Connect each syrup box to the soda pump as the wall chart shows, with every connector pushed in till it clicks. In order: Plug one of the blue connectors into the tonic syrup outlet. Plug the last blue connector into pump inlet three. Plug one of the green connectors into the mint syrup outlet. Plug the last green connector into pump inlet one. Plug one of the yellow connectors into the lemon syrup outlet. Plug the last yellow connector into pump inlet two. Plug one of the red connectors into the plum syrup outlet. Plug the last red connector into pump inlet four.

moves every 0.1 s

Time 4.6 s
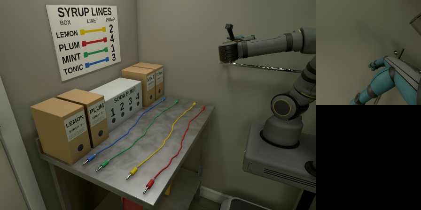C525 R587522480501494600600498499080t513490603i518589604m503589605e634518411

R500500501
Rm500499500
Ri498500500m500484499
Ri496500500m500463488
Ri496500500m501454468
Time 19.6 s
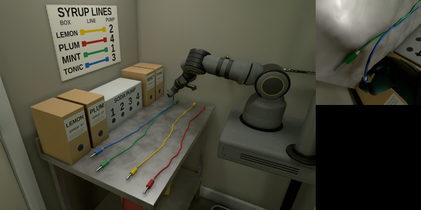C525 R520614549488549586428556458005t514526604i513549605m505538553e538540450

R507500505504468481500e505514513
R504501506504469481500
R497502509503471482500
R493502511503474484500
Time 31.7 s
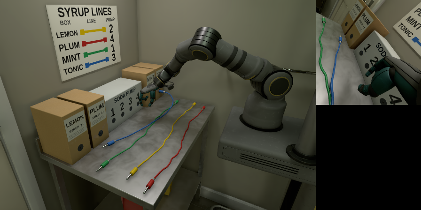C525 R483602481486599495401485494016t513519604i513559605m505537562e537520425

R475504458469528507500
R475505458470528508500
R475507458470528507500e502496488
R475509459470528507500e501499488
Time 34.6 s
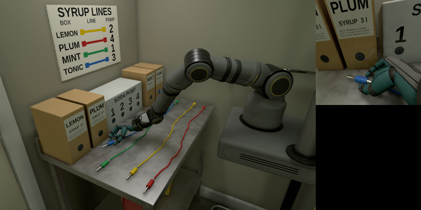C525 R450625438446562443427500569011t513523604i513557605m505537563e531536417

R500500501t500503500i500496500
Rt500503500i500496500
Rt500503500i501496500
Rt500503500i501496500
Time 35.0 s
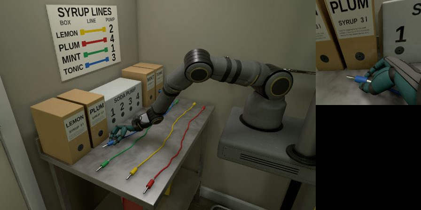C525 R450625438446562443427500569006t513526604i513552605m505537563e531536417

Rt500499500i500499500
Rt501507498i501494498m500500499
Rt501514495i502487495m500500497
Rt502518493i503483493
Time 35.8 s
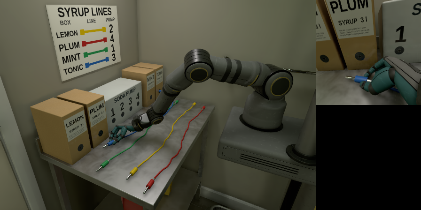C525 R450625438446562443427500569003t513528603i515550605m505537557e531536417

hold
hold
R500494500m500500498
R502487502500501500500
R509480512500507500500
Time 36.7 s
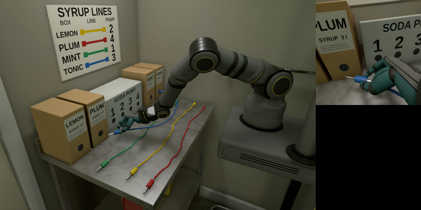C525 R458616448434563459448501585003t513528603i515550605m505538553e534526414

R538490546500539497500e510487473
R537493547501540497500e508495470
R536495547501540497500t503516495e507503468
R534497548501540497500e505515463
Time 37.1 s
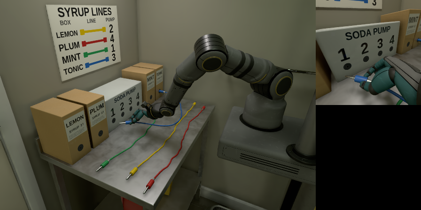C525 R469614464425565490488501599003t513528604i515550605m505538553e537523405

R533498549501541497500e503529459
R529499550501541497500e503550452
R524499550500540498500e505577449
R513499545500535499500e506591460
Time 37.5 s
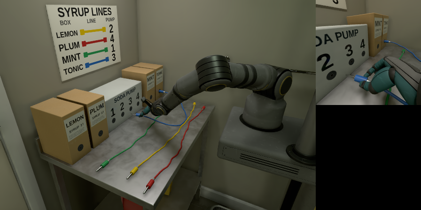C525 R479615482431568523532500595003t514528604i515550605m505538553e537535393

R503499538500527500500e505587479
R498499525501518500500e504563493
Re502535500
hold
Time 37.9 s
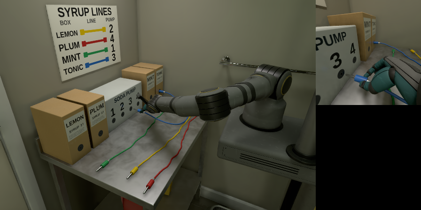C525 R479614490436568536549500587003t514528604i515550605m505538553e538556388

hold
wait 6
R501500501
hold
hold
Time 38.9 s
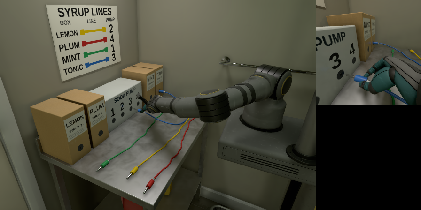C525 R479614490437568537550500587003t514528604i515550605m505538553e539558388

R496501503498499497500
R492501505497499495500
R489501507
R489500506498499497500
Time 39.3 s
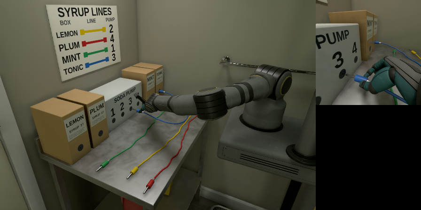C525 R477615491439571535549500587003t514528604i515550605m505538553e537557390

R491499506
R492498505
R493498505
R493499504
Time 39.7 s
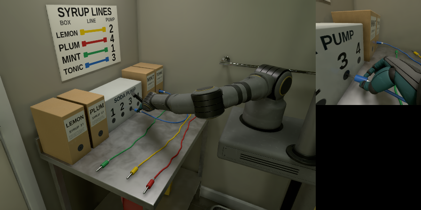C525 R475615492440572534549500587003t514528604i515550605m505538553e536557393

R495499503
hold
hold
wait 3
R498500502
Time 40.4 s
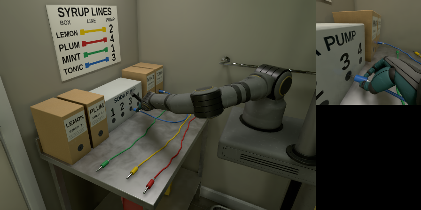C525 R474615493440572534549500587003t514528604i515550605m505538553e536558394

R495500503t502512496i501488496
R495500504t501504499i500496499
Rt500499500i500501500
Rt501499500
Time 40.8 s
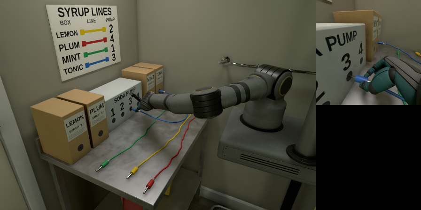C525 R473614494440572534549500587005t513527604i514552605m505538553e535558395

R501500500501500501500t501498500i501502500
R510502496502499506500t501498500
R517504492504498510500t499502500i498499500m500499510
R516503492504498509500t499509498i499493498m500498508
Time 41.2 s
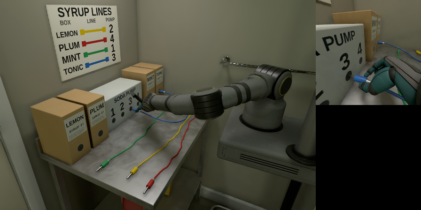C525 R474615493436569535548500588007t514525604i514553605m505537555e536558393

Rt500515496i501487496m500499503
R505501499502499502500m500500497
R502501500t501508497i501493497m500500497
R501500501t500506498i500495498m500500497
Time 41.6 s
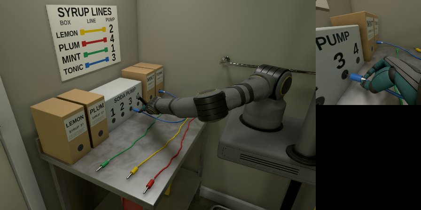C525 R477615491432564536547500588000t514532603i514548604m506536557e538558390

R500500501
R499499501m500500497
R497499502
R494499504m500501498
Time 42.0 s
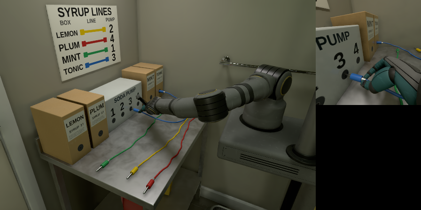C525 R476615491432564536547500588000t513532603i513549604m506536554e538559390

R491499506
R487499507i501493498m500501499
R484499508t502508498i501492498
R483499509t503509497i502490497
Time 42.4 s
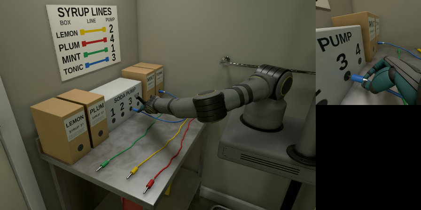C525 R474615493433564536547500588000t511532603i513548604m506538553e537560392

R483500509t503512496i502489496
R484500508t504513495i502488495
hold
Ri502489496
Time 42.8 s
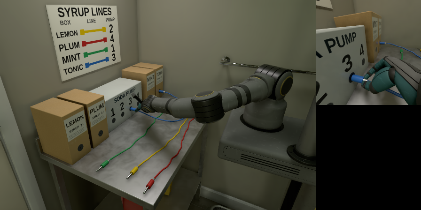C525 R471615494433565536547500588000t510531603i514547604m506538553e536562394

hold
hold
hold
R493501503
R491501504
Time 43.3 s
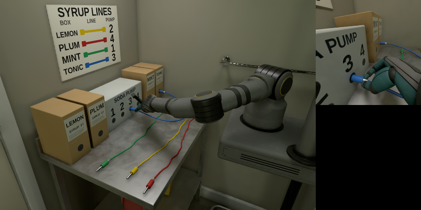C525 R471615495433565536547500588000t511531603i514547604m506538553e536562394

hold
hold
hold
hold
R498502501
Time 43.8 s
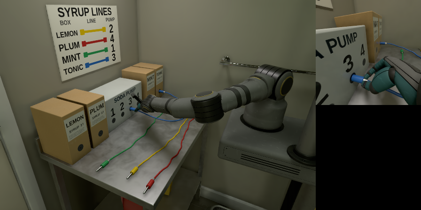C525 R471615495433565536547500588000t510531603i514547604m506538553e536562395

R503502498t504513496
R504502498t503506498i501496498m500500502
R503501498t502493501i500508501m500500504
Rt501484501i499516501m500498507
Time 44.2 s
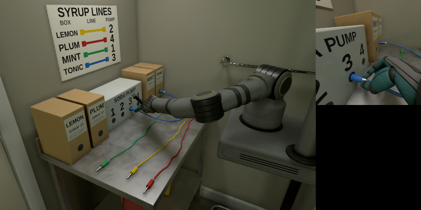C525 R472615494432564536547500588003t513528604i514551604m506537556e536561394

Rt500483501i498517501m500499507
Ri499510501
Rt500495500m499501503
hold
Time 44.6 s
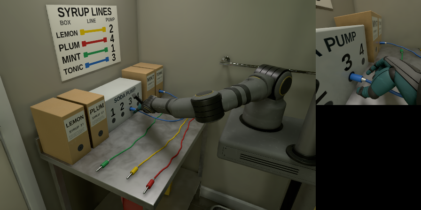C525 R472615494432564536547500588024t512514604i513565606m505537562e536561393

Rm500500501
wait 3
R511489499
R522478499500499499500
R535469504503492491500
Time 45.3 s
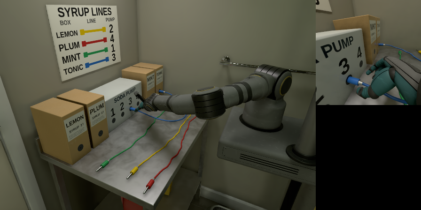C525 R475611493432565535546499589024t513514604i513565606m505537563e536557392

R544467511506485480500
R546471519509478472500
R543476522510475469500
R538481525510473468500
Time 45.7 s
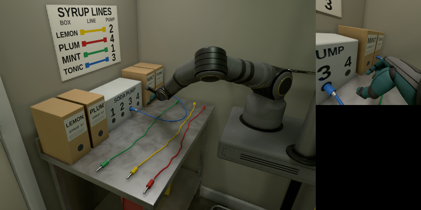C525 R490603499446579529523481596024t513514604i513565606m505537563e536530399

R535485527510473468500t500503500i500496500
R533488529510473467500i500496499
R532491531510474467500t501509499i501491498m500500498
R531494531510474467500t500501500i500498500m499500500
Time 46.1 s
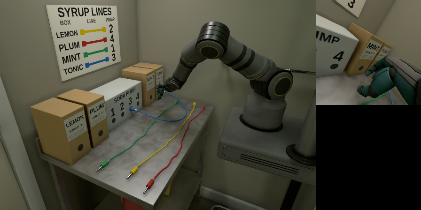C525 R501599507469592525485469594015t513519604i513558604m505537562e540516413

R530496532510474468500t500505499i500495499m500500499
R529499532510473468500t499498501i499503501m500500501
R528501532510473468500
R527504532510473468500i500503501
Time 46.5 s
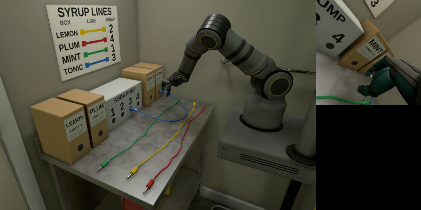C525 R511599517494595530449471581018t512518605i512560605m505536562e543511425

R526507532510474468500t500499500
R525511532510474468500
R525516532510474468500
R523523531509476470500
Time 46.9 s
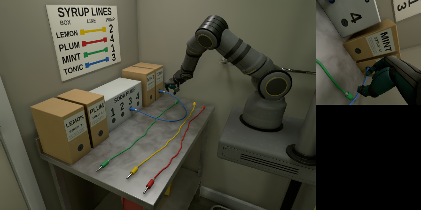C525 R519603528517589542421487560018t512518605i513561606m505536562e544512434

R520529528508479474500
R514524519505486483500
R508515511503492491500
hold
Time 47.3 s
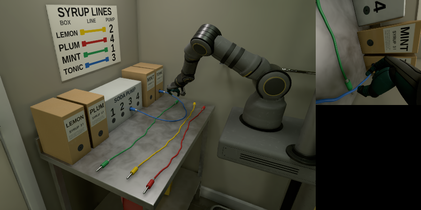C525 R524609534526582550411500546018t512517605i513561606m505536562e541519440

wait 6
R500499500
hold
hold
hold
R502513505507502496500
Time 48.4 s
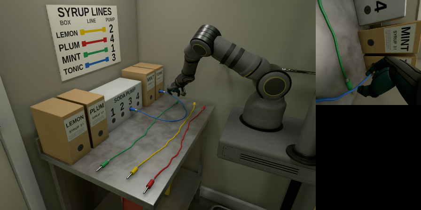C525 R524610534526582551411500546018t512517605i513561606m505536562e541519440

R504525510514502492500
R505535512518502491500
R504536512517501492500
R504531510512501495500e485568481
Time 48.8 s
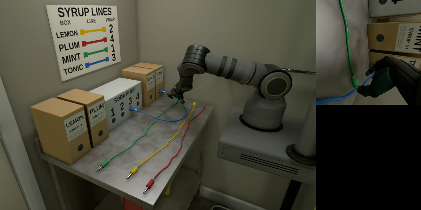C525 R526618537534572561412501548018t512517605i513561606m505536562e532538434

R503526508t500504500i500496500e493548490
R502517505t500506500i500494500e498528497
Rt500506500i500494500
Rt500505500i500494500
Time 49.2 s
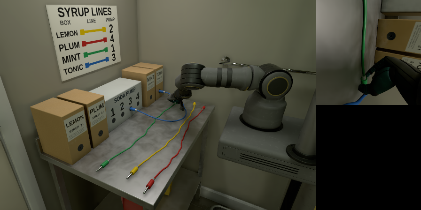C525 R527625539536567565413500548011t513522605i513556606m505536562e531550432

Rt500505500i500494500
Rt500505500i500493500
Rt500505500i501493500
Rt500505498i501494498
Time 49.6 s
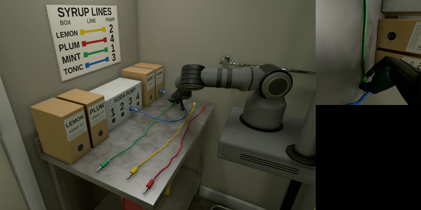C525 R527625539536567565412500548005t512526605i513551607m505536562e531550432

Rt501512496i502488495m500500498
Rt502519492i503482491m500500497
Rt502520493i503482492
Rt502520493i503481492m500500497
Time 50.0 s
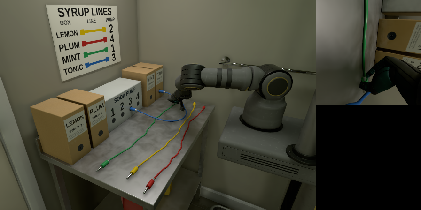C525 R527625539536567565412500548003t513527604i513549605m505537560e531550432

hold
Rm500500497
Rt505519493i495482492
Rt510518493m500500497
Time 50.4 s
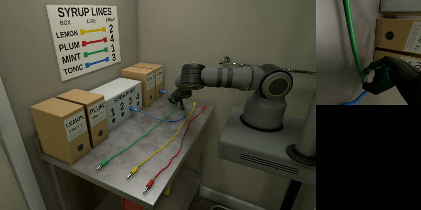C525 R526624539535567565412499548000t506530603i522544604m505537557e531549432

Rt513518494
Rt515518493m500500498
hold
Rt512521492i499484492m500501498
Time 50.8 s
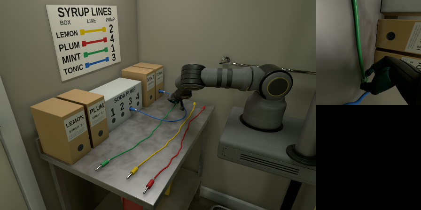C525 R527624539536567565412500548003t511526605i517547605m505537554e531550432

R500501501
R500497501
R499491500500499499500t506521492i497482491
R497481501500494497500
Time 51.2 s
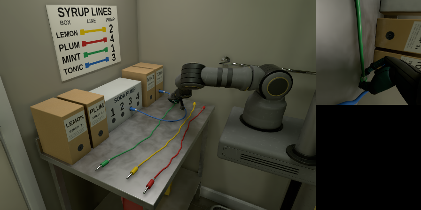C525 R527624539536567565412500548004t515526605i519548605m505538553e531549432

R494470503501488495500
R493470501501480491500t502515495i500489496
R491474498501473488500t498516495
R491482494502469486500i502489496
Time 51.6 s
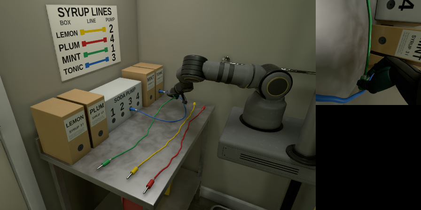C525 R524615540529564572406507532003t520527604i513549605m505538553e531541433

R491487491502467485500t496517494i502486494e501495502
R491492489502466485500t496518493i503483493e500502502
R491495488502466485500t497518493i504481492e500504503
R490498488502466485500t497518493e500505504
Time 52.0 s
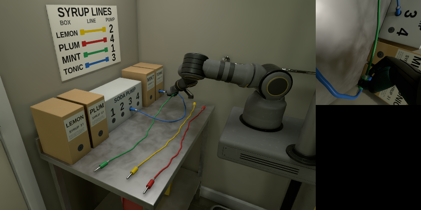C525 R521611537511558580403522497003t519528604i513550605m505538553e532540433

R491500487502466485500e500507505
R490501488502466485500t497518493e500509506
R489502487502466485500e500511507
R488504488502466485500
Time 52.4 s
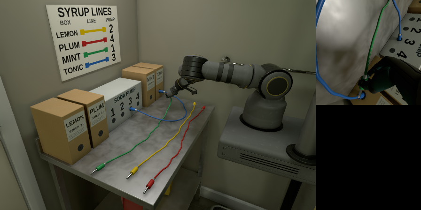C525 R517611533490556582415538463003t518528604i513550606m505538553e532543434

R487504488502466486500t496518493
R486506489501465485500
R484506491501466486500
R480506493501468486500
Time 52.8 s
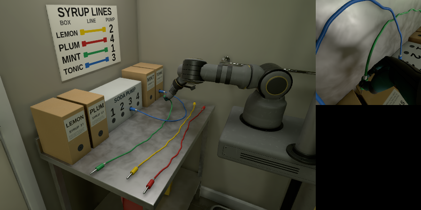C525 R511613529469558575442551437003t515528604i513550606m505538553e532546437

R478506496502472488500
R483505498501481492500
R490503499
R496501500500496498500
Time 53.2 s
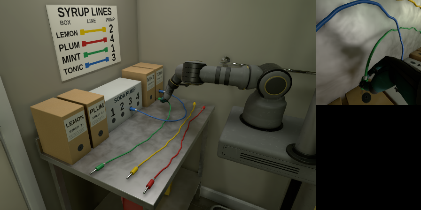C525 R505615528458561567464557426003t514528604i513550606m505538553e533549441

hold
hold
hold
R495495501500495500500
